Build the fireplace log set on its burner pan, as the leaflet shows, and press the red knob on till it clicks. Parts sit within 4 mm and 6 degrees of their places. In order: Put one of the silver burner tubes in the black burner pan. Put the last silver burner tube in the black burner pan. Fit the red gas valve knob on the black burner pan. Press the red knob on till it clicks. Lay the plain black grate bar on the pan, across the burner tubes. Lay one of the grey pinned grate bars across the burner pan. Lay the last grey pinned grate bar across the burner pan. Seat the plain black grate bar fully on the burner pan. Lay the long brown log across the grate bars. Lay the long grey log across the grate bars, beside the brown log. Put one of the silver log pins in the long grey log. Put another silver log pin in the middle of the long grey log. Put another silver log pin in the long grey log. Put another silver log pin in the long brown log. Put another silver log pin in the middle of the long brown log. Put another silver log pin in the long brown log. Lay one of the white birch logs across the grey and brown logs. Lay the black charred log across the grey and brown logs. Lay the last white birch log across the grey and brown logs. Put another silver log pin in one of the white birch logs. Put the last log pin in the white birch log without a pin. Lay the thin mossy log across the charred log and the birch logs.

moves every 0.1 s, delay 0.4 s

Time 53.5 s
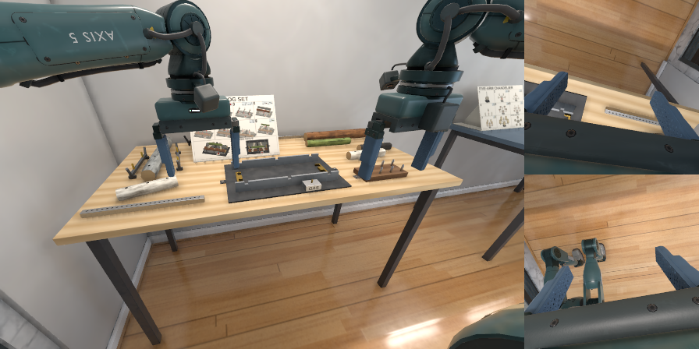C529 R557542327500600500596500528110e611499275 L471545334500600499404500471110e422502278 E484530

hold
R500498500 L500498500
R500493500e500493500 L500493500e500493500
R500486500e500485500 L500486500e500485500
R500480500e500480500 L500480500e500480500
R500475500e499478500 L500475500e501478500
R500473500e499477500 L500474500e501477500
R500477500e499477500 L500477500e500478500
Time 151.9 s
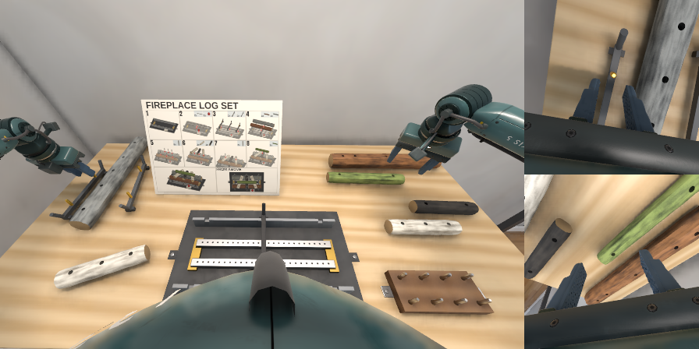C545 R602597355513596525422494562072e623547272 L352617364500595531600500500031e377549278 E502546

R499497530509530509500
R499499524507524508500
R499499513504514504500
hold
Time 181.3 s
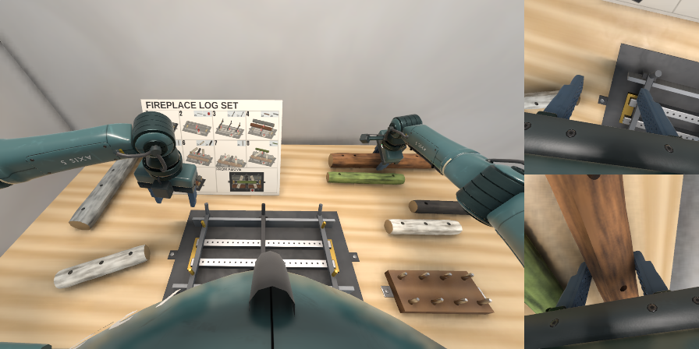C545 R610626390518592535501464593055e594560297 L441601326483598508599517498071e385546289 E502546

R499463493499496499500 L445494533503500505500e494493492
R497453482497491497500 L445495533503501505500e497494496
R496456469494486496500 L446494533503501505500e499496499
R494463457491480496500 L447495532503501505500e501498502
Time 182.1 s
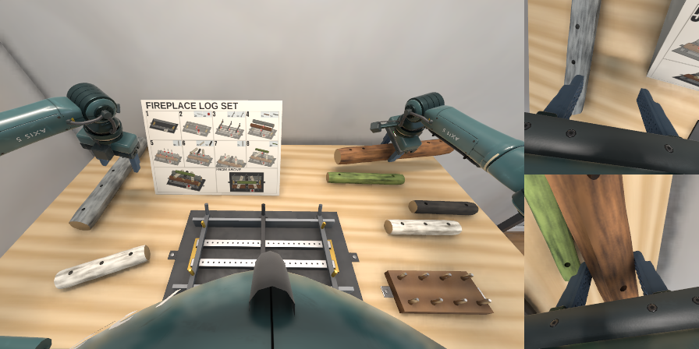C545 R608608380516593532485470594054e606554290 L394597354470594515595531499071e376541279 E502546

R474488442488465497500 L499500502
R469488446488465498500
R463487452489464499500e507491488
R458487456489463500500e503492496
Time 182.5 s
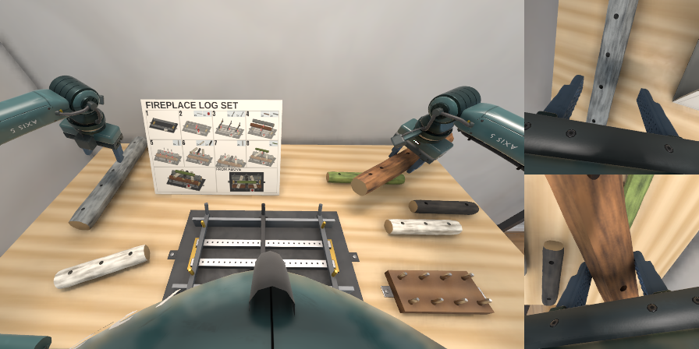C545 R603600356511597523445487582054e620550275 L381595362466592517594535499071e377541280 E502546

R453487460490463501500
R449488464491463502500
R447487467492463504500
R446487469492464505500
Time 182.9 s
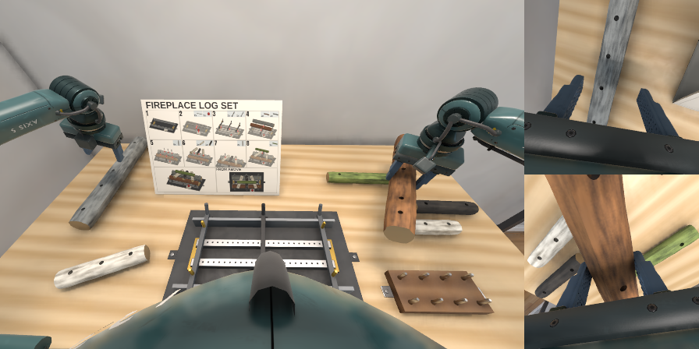C545 R589596334504599510410499544054e626546266 L381595362465592518594535499071e378541281 E502546

R445487471493464506500
R443488472493464507500
R444488472494464508500
R444487472495464509500e473503532
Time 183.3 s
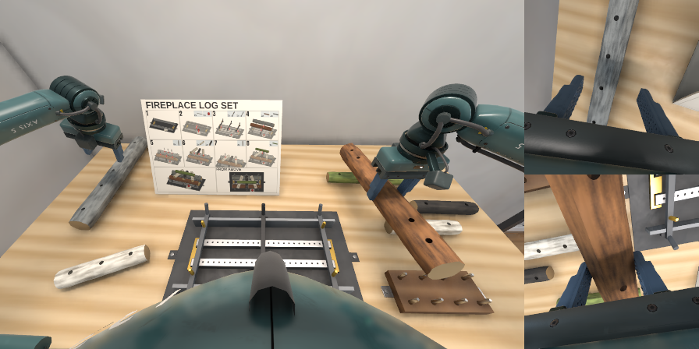C545 R567591319498600497400498490054e624546270 L381595362465592518594535499071e378541281 E502546

R444488472495465511500e468503532
R443490471495465512500e466505531
R444495472496466513500
R445503472497466514500
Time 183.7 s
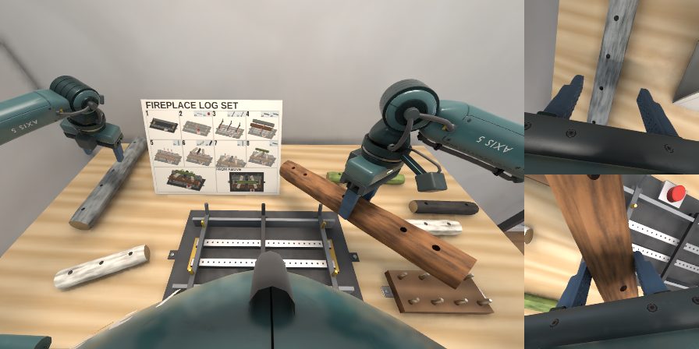C545 R544586307493598484420485442054e615548283 L381595362465592518594535499071e378541280 E502546

R450516475497470513500
R459531480498476512500
R472537486498484509500
R487533493499493505500
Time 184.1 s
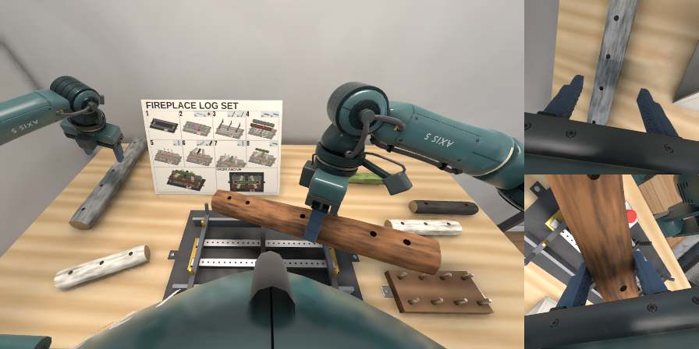C545 R520584295487595472464469412054e600550296 L381595362465592518594535499071e378541281 E502546

R496522499
R500509501500500500500
R500501500500500500500
hold
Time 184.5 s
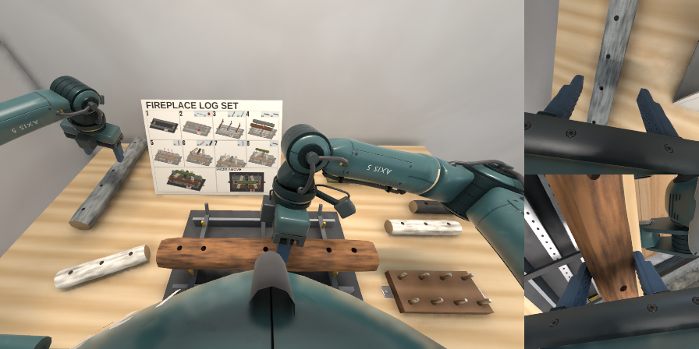C545 R504596287483592465499464407054e587561301 L381595362465592518594535499071e378541281 E502546

R500498500
hold
hold
R500498501
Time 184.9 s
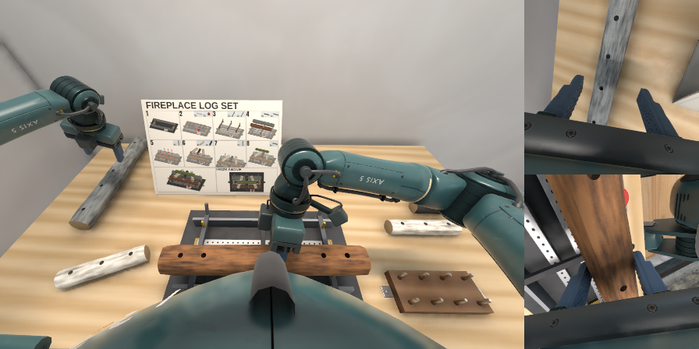C545 R504601287483592465499464407054e587564299 L381595362466592518594535499071e378541281 E502546

R500498501500500501500
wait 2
R499505498499500501500
R499512497
R499515497499501501500
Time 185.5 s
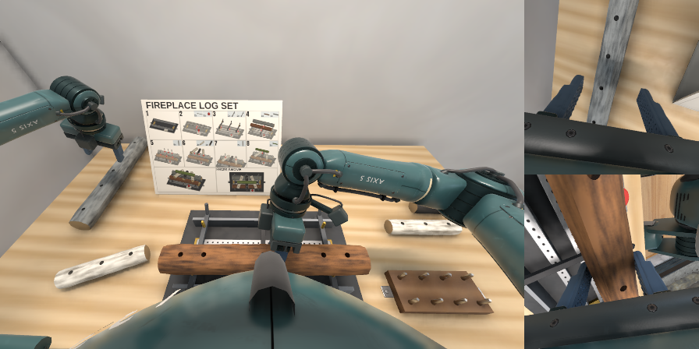C545 R504600287483592465499464407054e587564299 L381595362466592518594535499071e378541281 E502546

R499513498499501501500
R500511499
R500508500
hold
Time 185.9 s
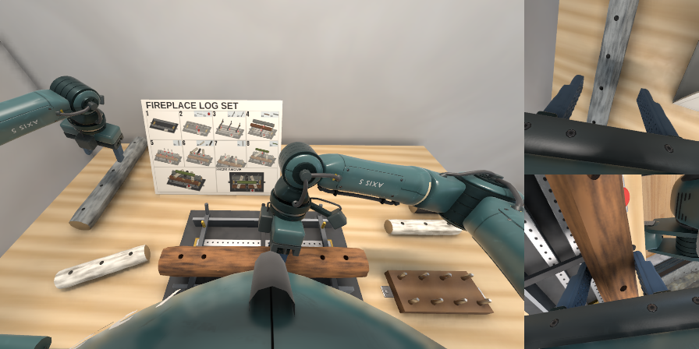C545 R504603286482592464499463407054e587566299 L381595362466592518594535499071e378541281 E502546

R500500500
hold
hold
hold
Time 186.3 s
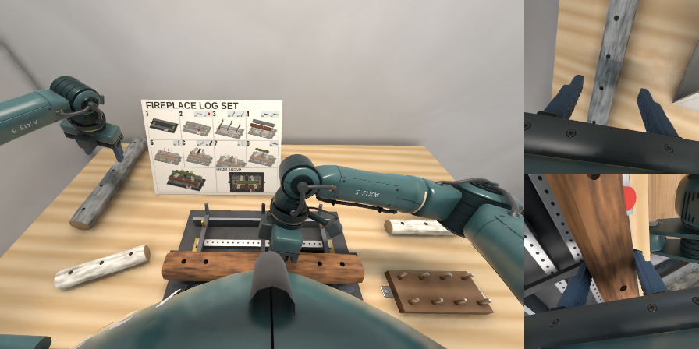C545 R504609286481591464499463407054e588568297 L381595362466592518594535499071e378541281 E502546

hold
R500499499
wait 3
R499504500
R500509500
R500511500
R500509500
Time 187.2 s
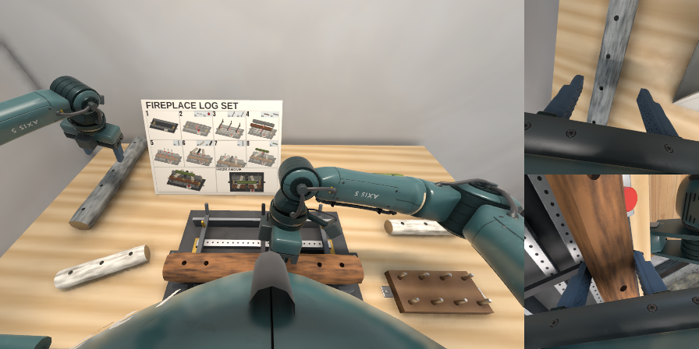C545 R504609286482591464499463407054e588569297 L381595362466592518594535499071e378541281 E502546

hold
R500500500
hold
hold
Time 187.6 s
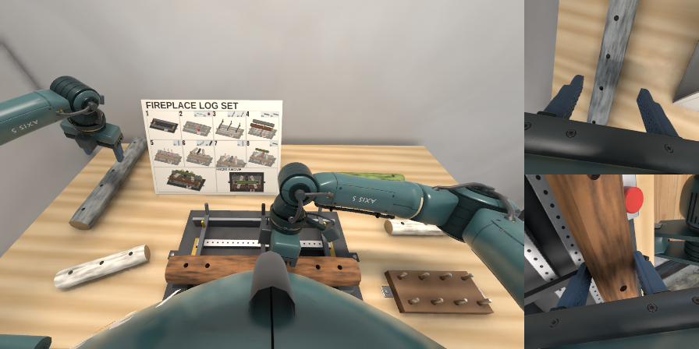C545 R503613286482591464499463407054e588570296 L381595362466592518594535499071e378541281 E502546

R500501500500500500513
hold
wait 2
R500494502 L498506501
R500482507 L494517503500500501500
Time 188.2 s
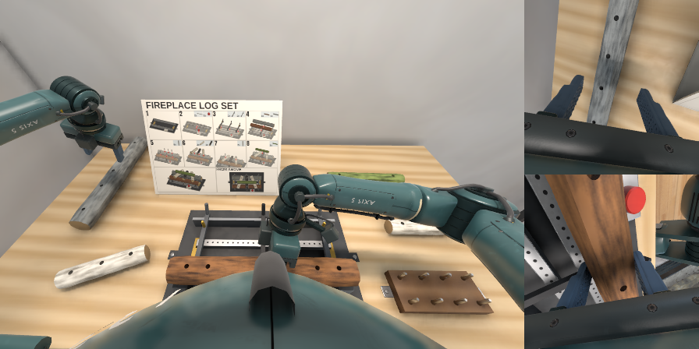C545 R503614286482591464499463407057e588571296 L381595362466592518594535499071e378541281 E502546

R505472509501499501500 L489527504
R516469508502496502500 L487533505
R530474502503492503460 L486534505
R543484496504488505460 L487534505
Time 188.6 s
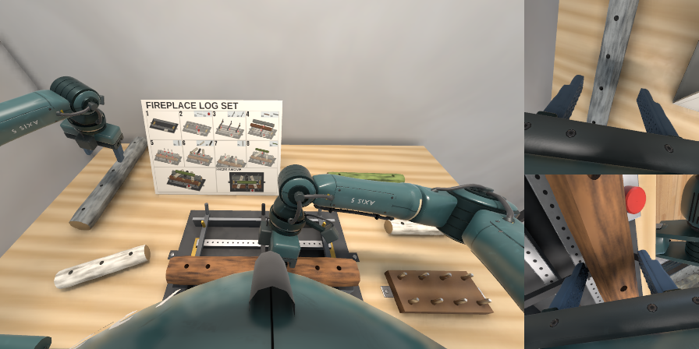C545 R503613286481591463499463407067e588570296 L381596362466592518594535500071e378541281 E502546

R550493491505486506460 L488531503
R553497488506485506466 L489528501
R554499487506485505500 L491524501500501500500
R555500487506485505500 L492521501
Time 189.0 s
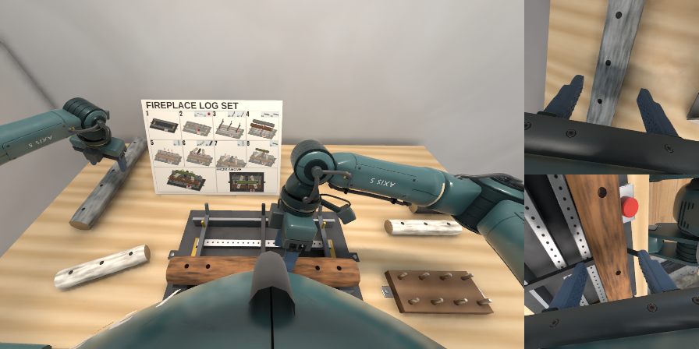C545 R510602289481592465505466406067e594564296 L376609364465592517593536500071e379546282 E502546

R556501487506485506500 L494515500500500500460
R556501486506484505500 L497507500500500500460
R555502486506484505500 L500501500500500500460
R555505486506484505500
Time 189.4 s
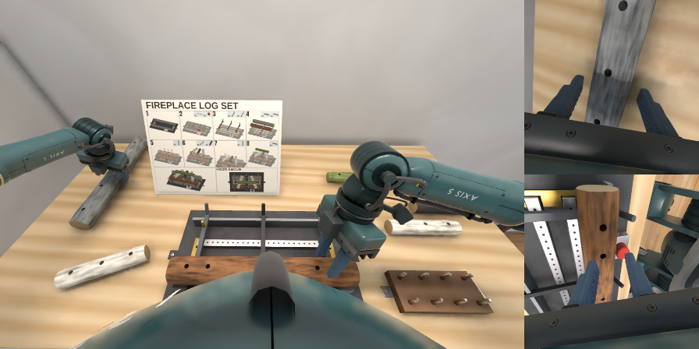C545 R533599284480593470528476407031e615559280 L371622365465592517593536499071e381550284 E502546

R554509487506485505500
R551515488506486504500
R540520491505489503500 L500492500500500500460
R524521494503493501500 L501478499500500501460
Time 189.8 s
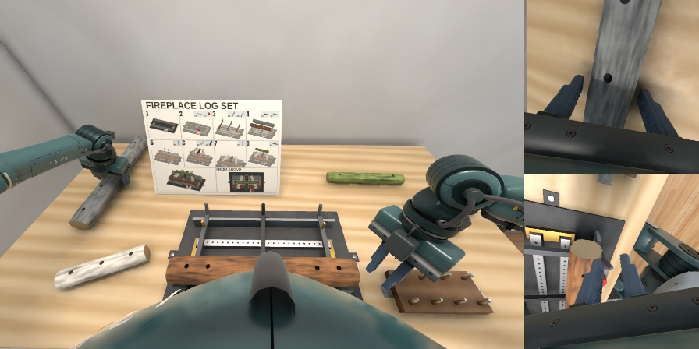C545 R556600279479594474550488414024e631548252 L369626365465592517593536499071e382552285 E502546

R511517497502496500500 L505463492502499501490
R504508499 L512452482504498502490
L517449471505498502490
L521451465505498503500
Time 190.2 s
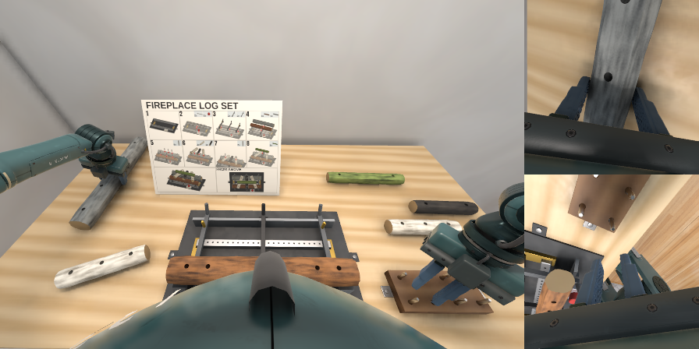C545 R577606274477595478566499425024e634533229 L369625365465592517593536499055e382552284 E502546

L522454462505497503500
L523455461505497503500
L524455460505497503500
L525456460505498502500
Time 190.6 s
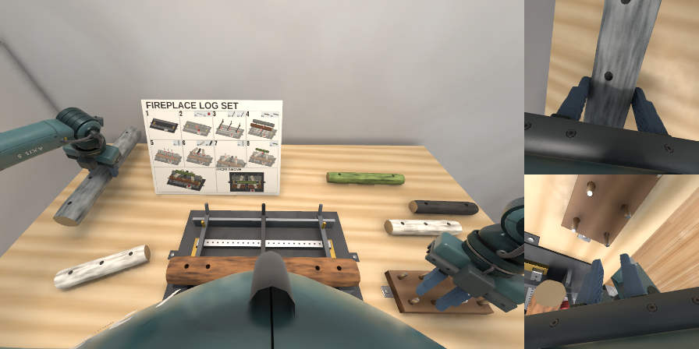C545 R580610273478595479569500428024e634532227 L374608358463591520593538502054e375545275 E502546

L528460460
L532465459500500499500
L540476461494503495500
Re500500499 L549491464487508491500e503493509
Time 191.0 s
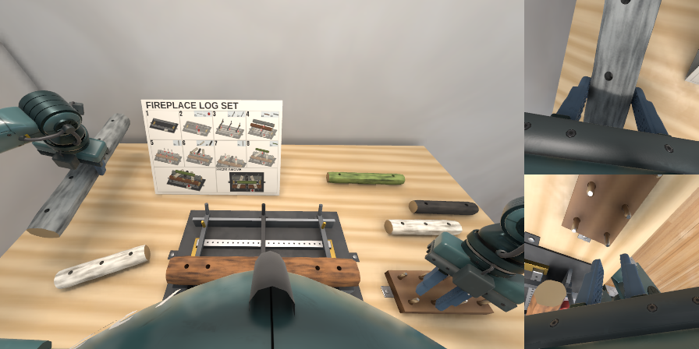C545 R580610273478595479569500428024e634532227 L384589341458587525590542509054e369540263 E502546

L557505472484516489500
L561513482486524489500
L564518491490530490500
L565519497495532492500
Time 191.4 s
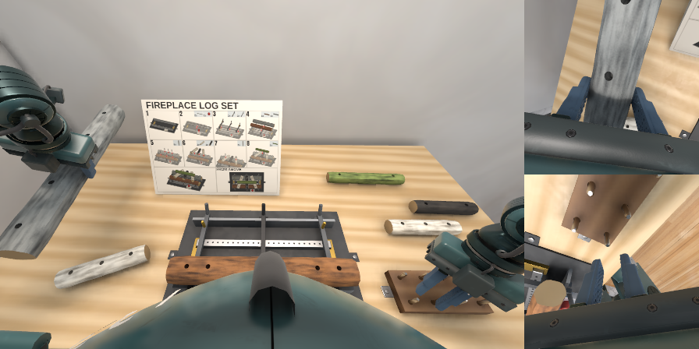C545 R580610273478595479569500428024e634532228 L397575324460588524592539507054e367537258 E502546

L565518500499534493500
L565517502502536495500e519506535
L564517503504536496500e525507537
L565518503506536497500e527509537
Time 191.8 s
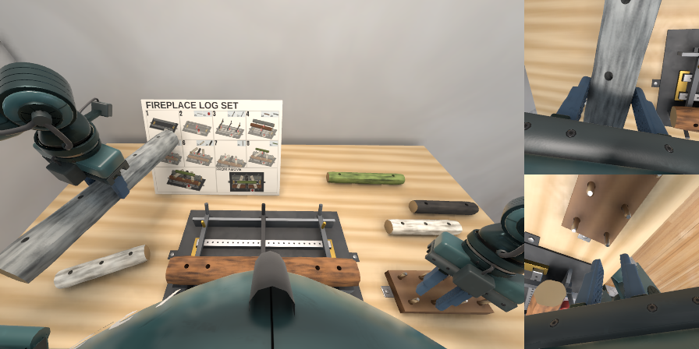C545 R580610273478595479569500428024e634532227 L422580316480597514593523470054e370536268 E502546

L565518504508536497500e533513536
L565517503509535498500e536513535
L564516502509533500500e542512535
L563515501509530501500e544512532
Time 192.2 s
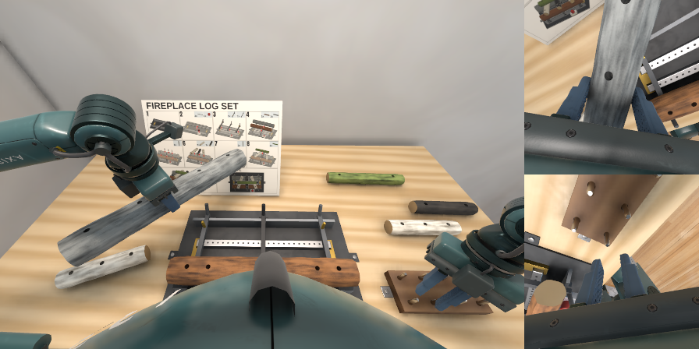C545 R580611273478595479569500428024e634532228 L449588316496598521567518428054e379540283 E502546

L556513499508524501500e542511526
L542509497506515501500e535507519
L526505496503508500500e523504511
R500500500 Le510501504
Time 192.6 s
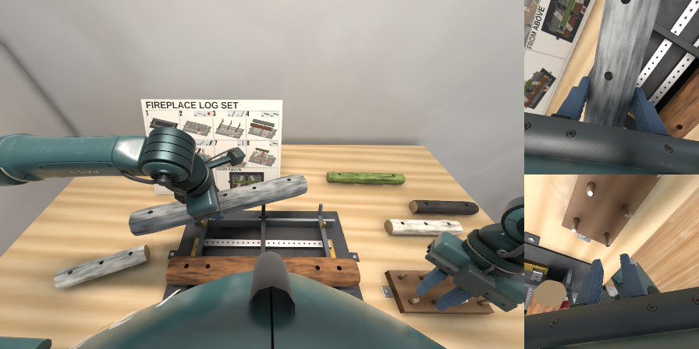C545 R580610273478595479569500428024e634532227 L476596318511595530524527407054e395544298 E502546

L503499499
hold
hold
L500507499501500499500
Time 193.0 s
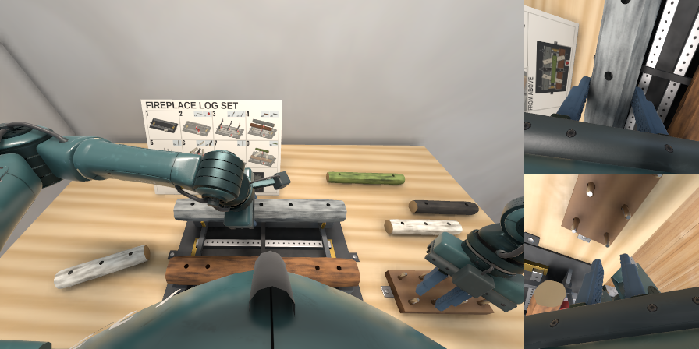C545 R580610273478595479569500428024e633532227 L493601317517592534499535406054e410548307 E502546

L500515498502500498500
L500517498
L500512499
L500505500
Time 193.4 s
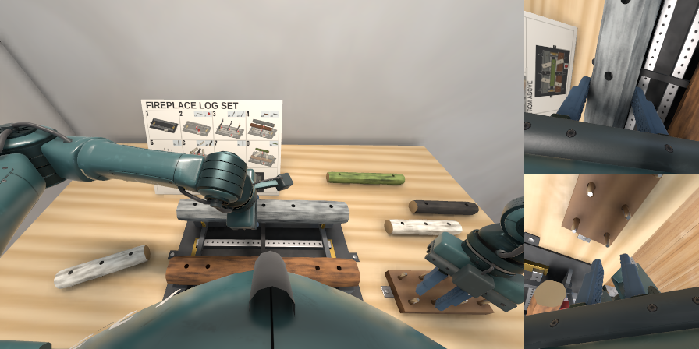C545 R580610273478595479569500428024e633532227 L494601317517592534499535406054e410548307 E502546

L499501500
hold
hold
L500504500
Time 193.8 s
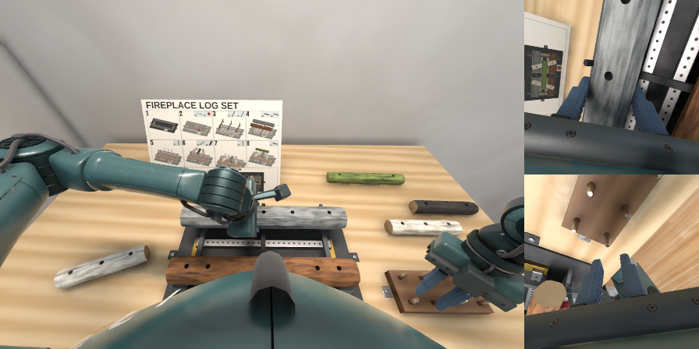C545 R580610273478595479569500428024e634532227 L494608316519591536499536407054e410552306 E502546

L500509500500499499500
L500511500
L500509500
L500505500
hold
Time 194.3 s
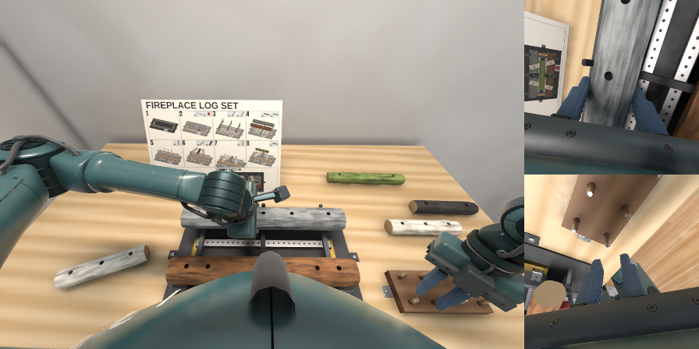C545 R580610273478595479569500428024e634532228 L494609316519592536499536407054e409553306 E502546

hold
L500501500500500500513
hold
hold
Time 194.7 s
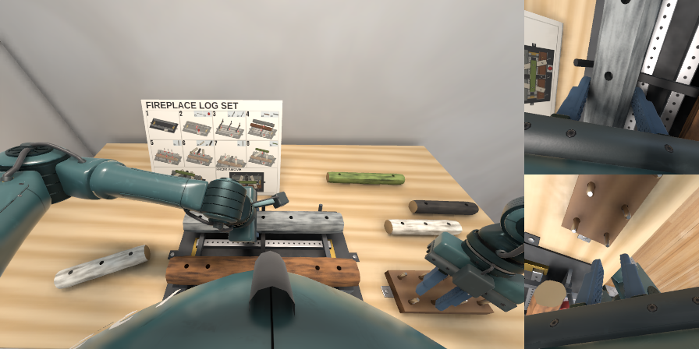C545 R580610273478595479569500428024e634532228 L494613316519592535500536407054e409556305 E502546

L500500500
R500507501 L500493497
R499519502499499501500 L500481493
R499527502 L493473489500499500500
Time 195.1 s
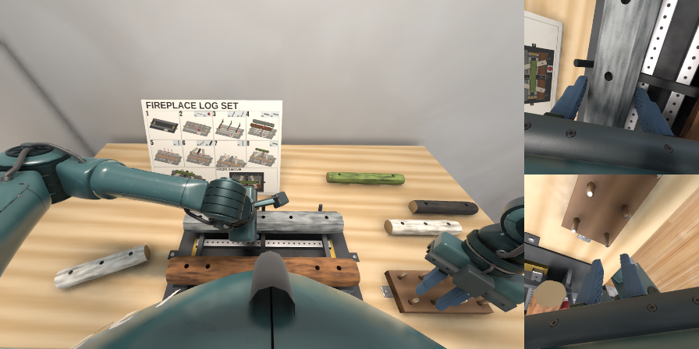C545 R580610273478595479569500428024e634532228 L494613316519592535500536407067e409556305 E502546

R500528501500499500500 L480472488498498501500
R500520501501499500476 L465478489496497501491e469480486
R500509500 L452488492495497501500
L445496495494496502500
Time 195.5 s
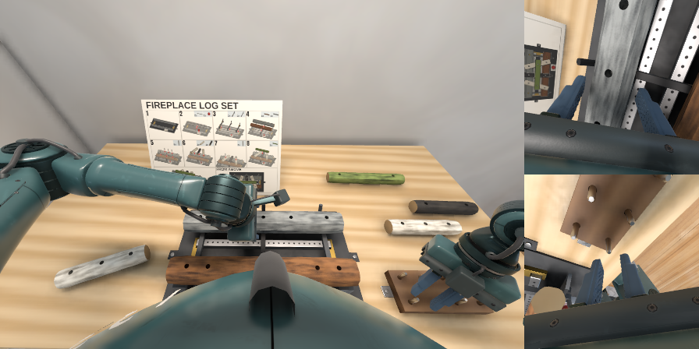C545 R580616274477595478570500428024e634534229 L494608314520591535500536407067e409554306 E502546

L443499496493495502500
L442501497493495502500
L440502497494496502500
R500492500 L440503496494496502500
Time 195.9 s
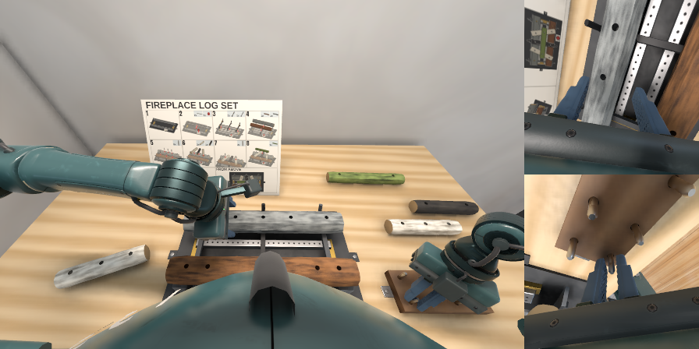C545 R580622274477595478570500429010e634537233 L478600310517594531503531405058e396547299 E502546

R500478500 L441502496494495502500
R498464501 L440502497494495503500
R494455503 L440502497494495503500
R485454506 L440502497493495503500
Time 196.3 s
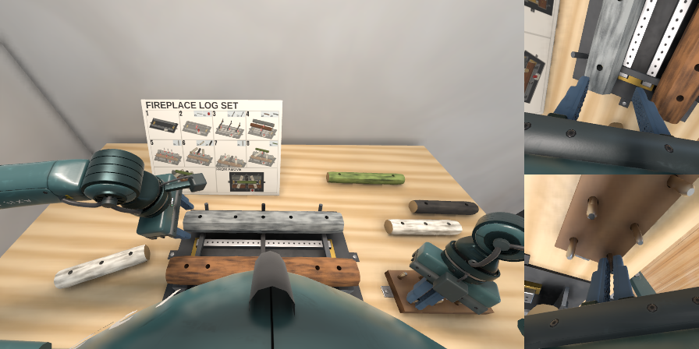C545 R580622274477595478570500429006e634537233 L453601309513596523509522403058e376543278 E502546

R473458511 L440502497493495503500
R462466516 L440503497494495503500
R454476520e495532557 L440504497494495503500
R448486522e487531569 L441505498494495503500
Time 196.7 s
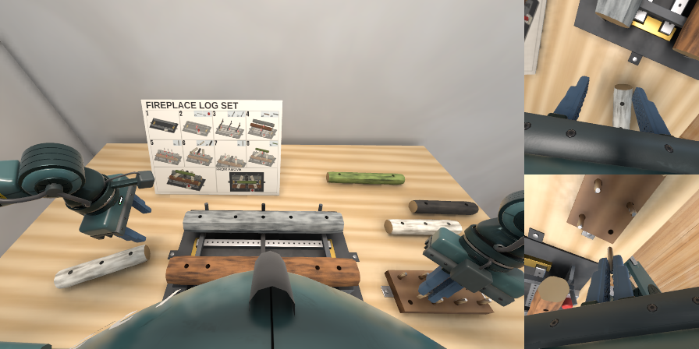C545 R578606275478595479570500429006e634533229 L427601307508599515516514402058e366539254 E502546

R445493525500500500500e477529575 L442508498495495503500
R444497525e468528572 L452511497496496503500
R443499524e460525567 L467513497497498502500
R443500524e456518560 L483512499498499501500
